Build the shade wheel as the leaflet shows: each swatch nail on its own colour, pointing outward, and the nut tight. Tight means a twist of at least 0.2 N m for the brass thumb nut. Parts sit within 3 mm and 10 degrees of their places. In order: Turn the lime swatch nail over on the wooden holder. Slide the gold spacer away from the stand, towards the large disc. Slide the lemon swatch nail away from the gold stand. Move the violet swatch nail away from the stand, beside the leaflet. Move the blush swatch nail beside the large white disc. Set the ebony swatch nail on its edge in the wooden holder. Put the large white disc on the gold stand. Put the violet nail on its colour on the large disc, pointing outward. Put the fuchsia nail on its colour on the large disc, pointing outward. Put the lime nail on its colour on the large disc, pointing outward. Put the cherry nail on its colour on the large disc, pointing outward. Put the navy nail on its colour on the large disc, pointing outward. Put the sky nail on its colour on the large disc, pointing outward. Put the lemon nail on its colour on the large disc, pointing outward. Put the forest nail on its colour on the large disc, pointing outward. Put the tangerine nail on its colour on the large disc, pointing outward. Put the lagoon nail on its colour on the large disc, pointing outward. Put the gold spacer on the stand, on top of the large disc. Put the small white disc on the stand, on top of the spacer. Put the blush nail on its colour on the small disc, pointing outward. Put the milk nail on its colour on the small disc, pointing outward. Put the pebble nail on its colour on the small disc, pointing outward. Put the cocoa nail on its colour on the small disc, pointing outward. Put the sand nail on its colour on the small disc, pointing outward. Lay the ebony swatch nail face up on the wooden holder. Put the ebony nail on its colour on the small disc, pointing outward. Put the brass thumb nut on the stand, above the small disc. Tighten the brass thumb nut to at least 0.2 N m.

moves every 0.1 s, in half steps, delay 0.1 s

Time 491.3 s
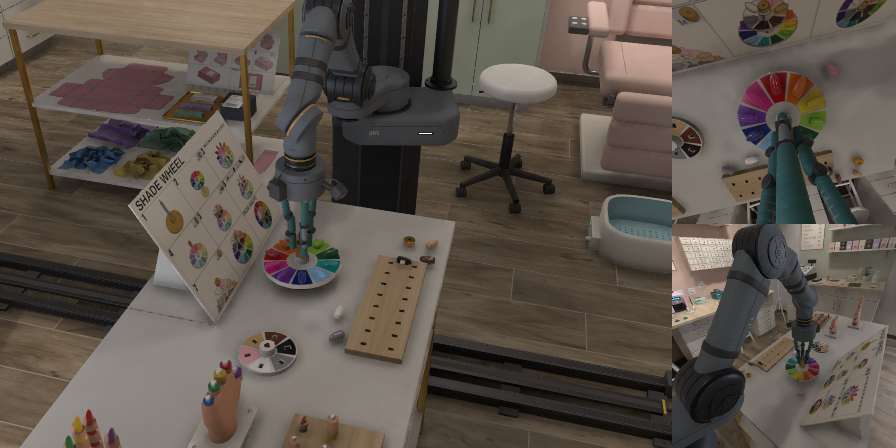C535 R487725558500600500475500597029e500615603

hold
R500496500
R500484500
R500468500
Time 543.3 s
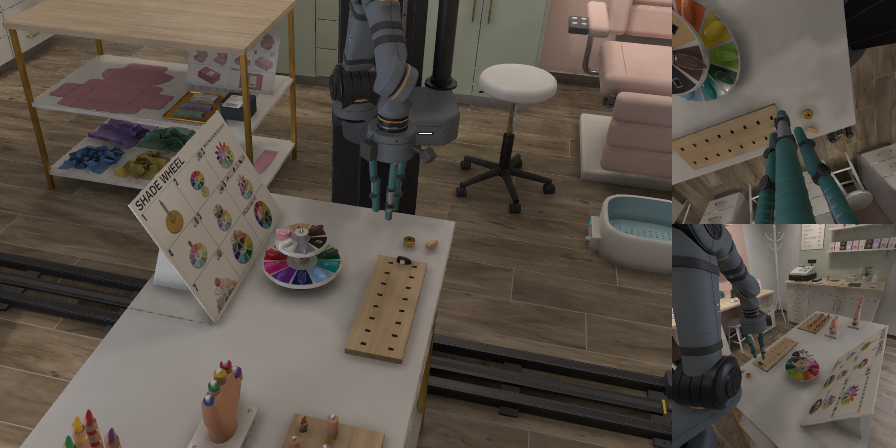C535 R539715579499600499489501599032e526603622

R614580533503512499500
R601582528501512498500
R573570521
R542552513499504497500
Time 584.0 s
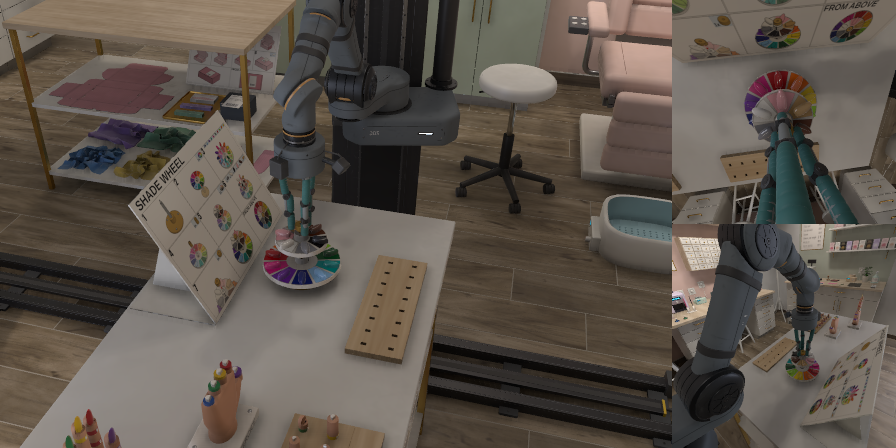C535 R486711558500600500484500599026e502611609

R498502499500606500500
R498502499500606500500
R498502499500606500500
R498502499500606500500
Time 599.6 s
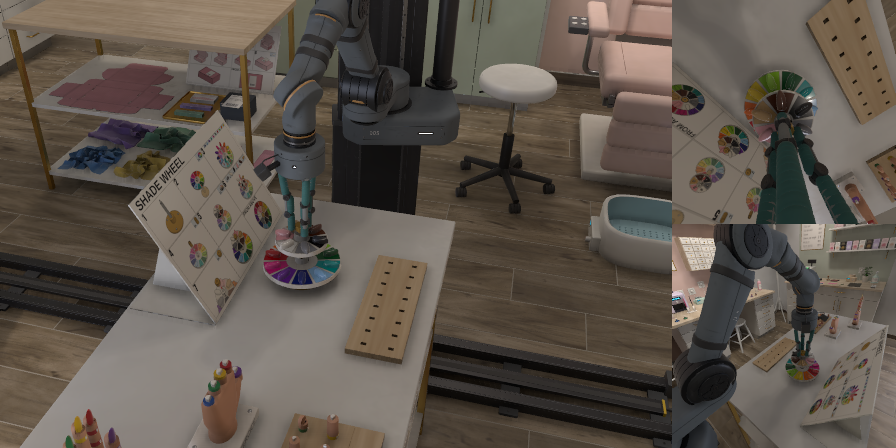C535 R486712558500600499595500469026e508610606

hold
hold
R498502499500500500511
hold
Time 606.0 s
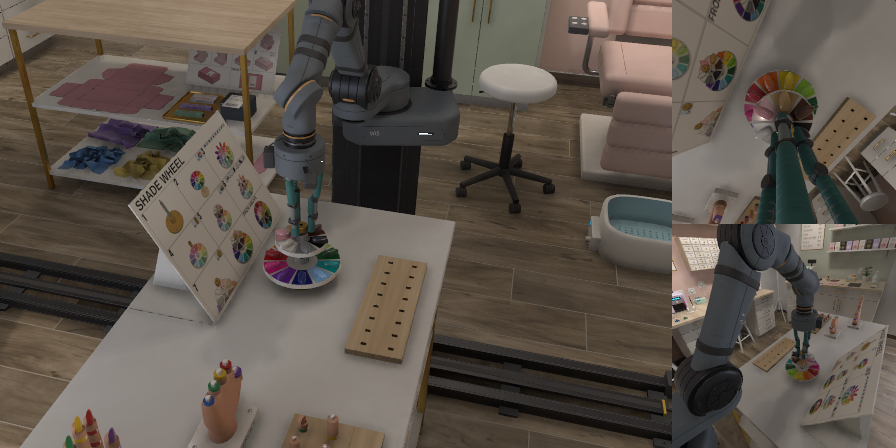C535 R486712558500600499563500577025e504610608

R498500499501566498500
R498500499500568500500
R498500499500568500500
R498500499500568500500
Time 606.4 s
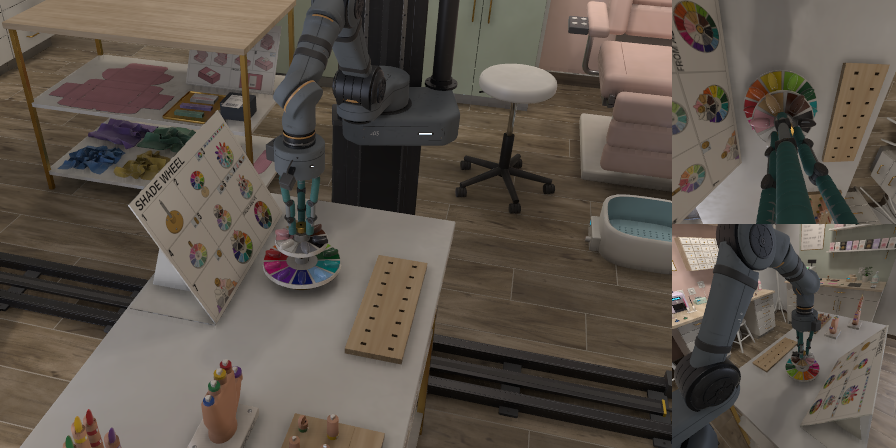C535 R486712558500600500593500537025e506610607

R498500499500566500500
R498500499500550500500
R498500499500532500500
R498500499500526500500
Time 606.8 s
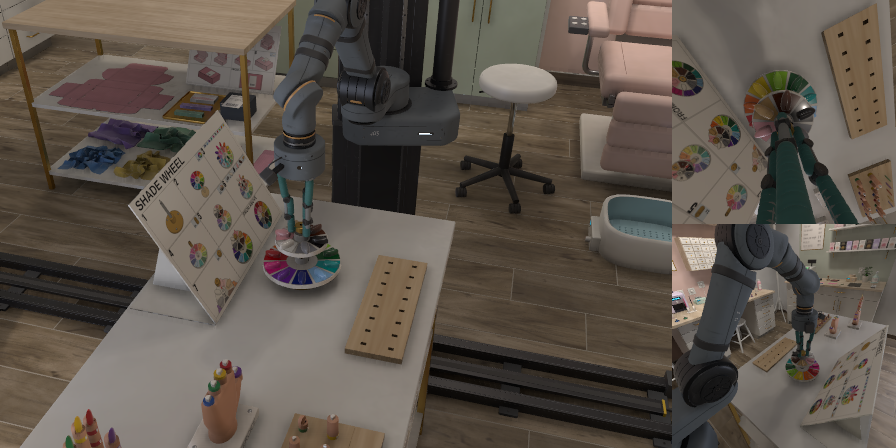C535 R486712558500600500600500498025e507610606

R500500500500490500500
hold
hold
hold
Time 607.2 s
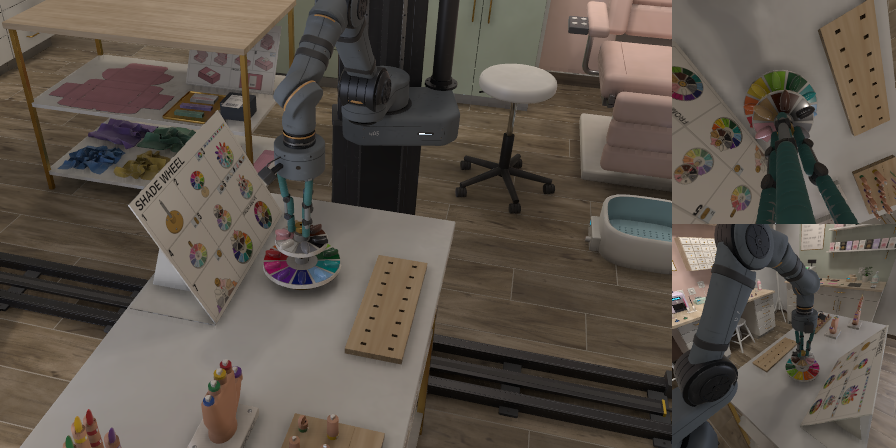C535 R486712558500600499600500499025e507610606

hold
R500500500500508500500
R500500500500514500500
R500500500500514500500
hold
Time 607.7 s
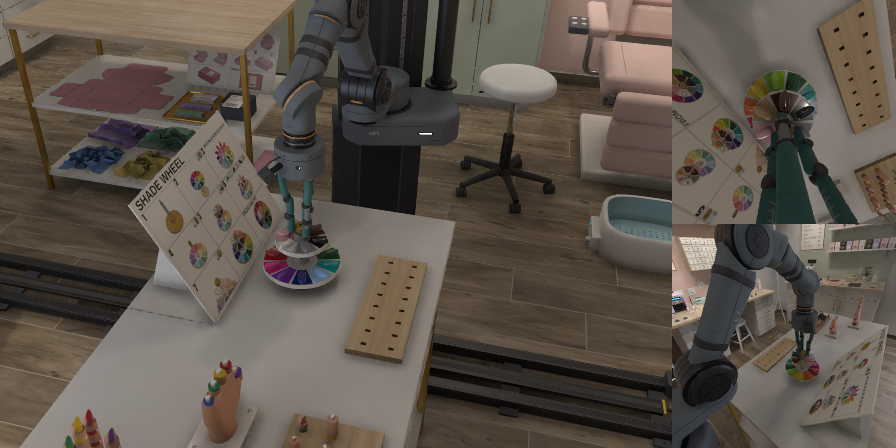C535 R486712558500600500600500494025e507610606

hold
R500500500500502500513
hold
hold
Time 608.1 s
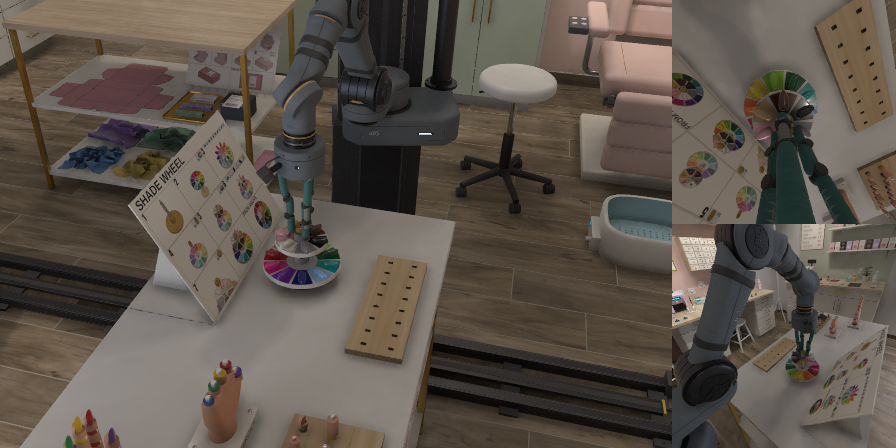C535 R486712558500600500600500493028e507610606

hold
R500498500
R500482500
R499460502
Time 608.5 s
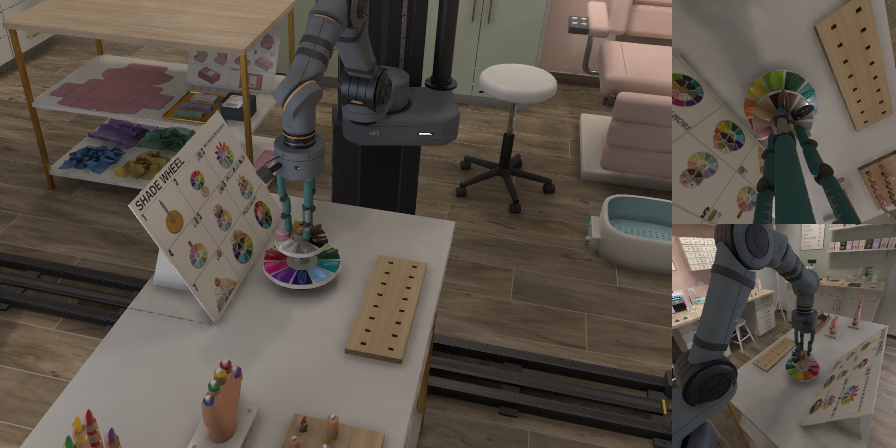C535 R486712558500600500600500492039e507610607

R503434508
R508416518500500500521
R514410534
R517420548
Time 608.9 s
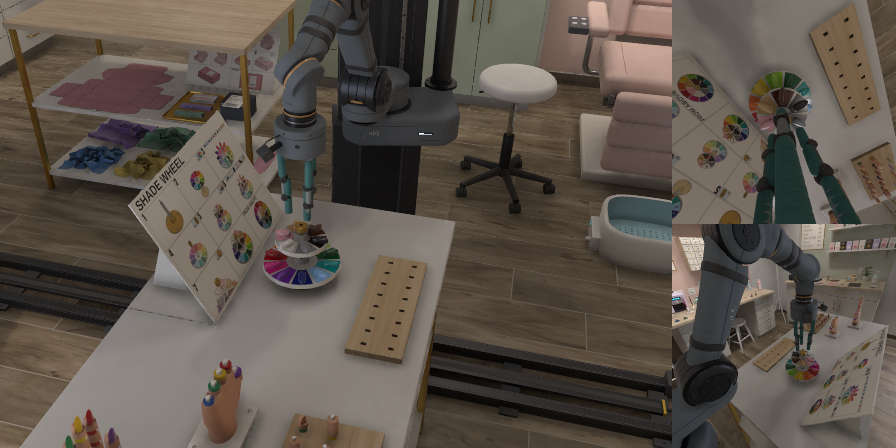C535 R487697561500600499600500492040e511605616

R518448546
R514478536
R508496518
hold
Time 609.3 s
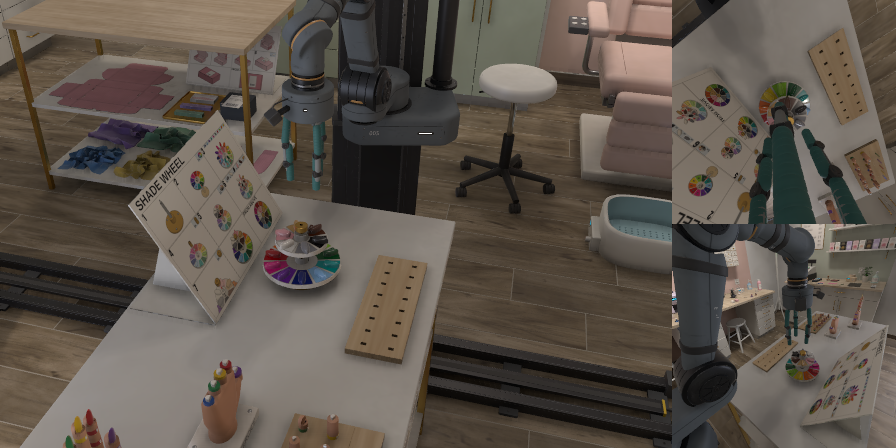C535 R491687570500600499600500492060e514602624

hold
hold
hold
hold
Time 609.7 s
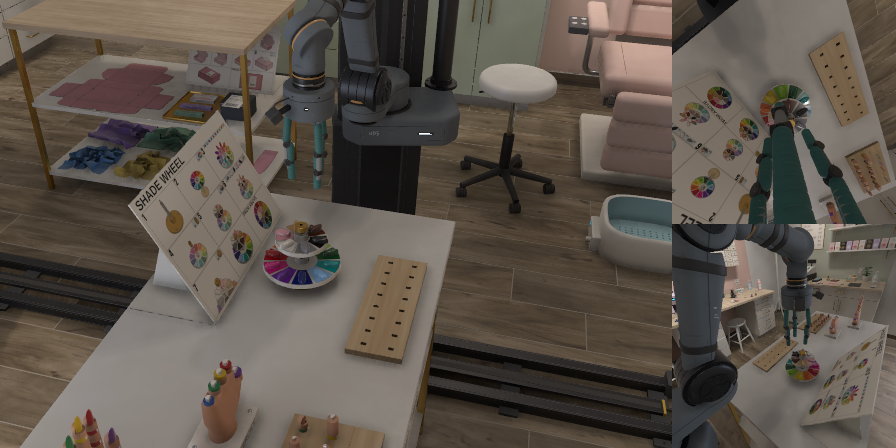C535 R491687570500600499600500492060e514602623

hold
hold
hold
hold
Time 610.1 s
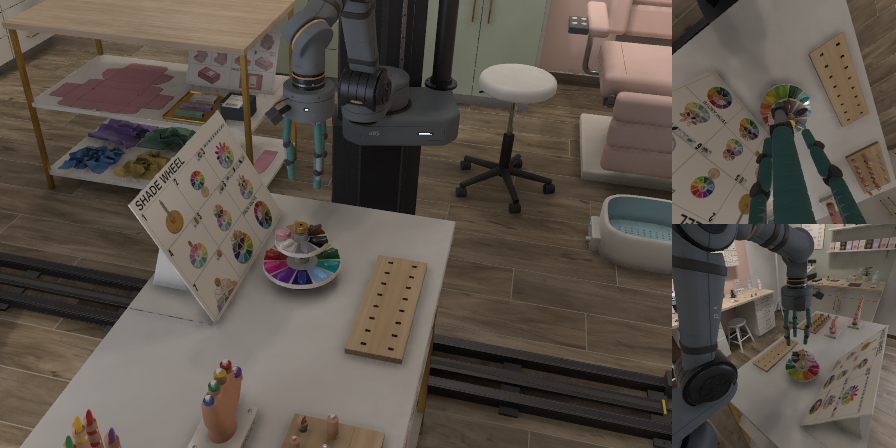C535 R491687570500600499600500492060e514602623

hold
hold
hold
hold
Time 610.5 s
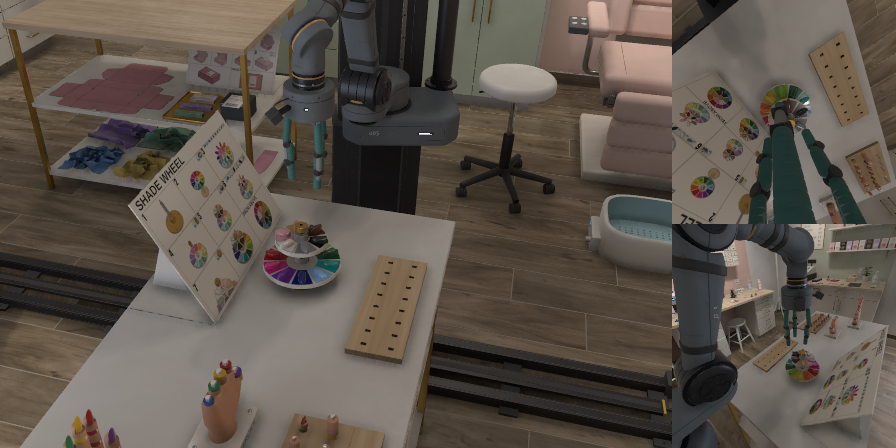C535 R491687570500600499600500492060e514602623

done
